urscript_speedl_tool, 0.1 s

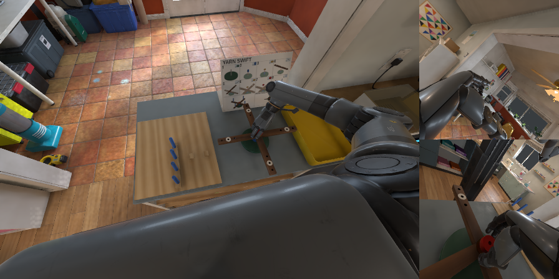R 258 678 408, -2 100 1, -69 -1 -73, 47, tips 17 15 123, 26 78 124, 6 78 125, -13 40 67. L -537 5 204, -10 -1 100, 97 24 10, 96, tips 17 13 122, 29 -106 123, 6 -107 125, -18 -107 121. Base. Head -13 62. Camera 777, 0 88 48, 100 0 0

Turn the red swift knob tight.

speedl(in_tool([-0.006, -0.002, 0.004, 0.03, 0.04, -0.16]), a=5) # right
rq_move(154) # right
set_thumb([0.000, 0.000, 0.000]) # right
set_index([0.000, 0.000, -0.010]) # right
set_middle([0.000, 0.000, 0.000]) # right
set_ring([0.000, 0.000, 0.000]) # right
speedl(in_tool([0.000, 0.000, 0.000, 0.00, 0.00, 0.00]), a=5) # left
rq_move(0) # left
set_thumb([0.000, 0.000, 0.000]) # left
set_index([0.000, 0.000, 0.000]) # left
set_middle([0.000, 0.000, 0.000]) # left
set_ring([0.000, 0.000, 0.000]) # left
set_base([0.000, 0.000, 0.00])
set_head([0.00, 0.00])
